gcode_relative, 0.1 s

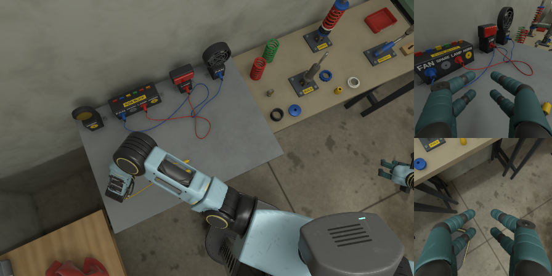R 445 -306 142, 44 12 -89, 26 -96 0, 25, tips 19 -21 131, 19 21 131, -19 21 131, -19 -21 131. L 192 595 100, 93 2 -37, 2 -100 -1, 24, tips 19 20 131, 19 -20 131, -19 -21 131, -19 21 131. Base. Camera 52 274 1127, 24 10 -97, 37 -93 0

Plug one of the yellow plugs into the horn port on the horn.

T1 G91 G1 X0.0 Y0.0 Z0.0 A0.0 B0.0 C0.0 S25.5
T2 G91 G1 X-5.8 Y-14.8 Z0.2 A0.1 B0.2 C-5.1 S24.7
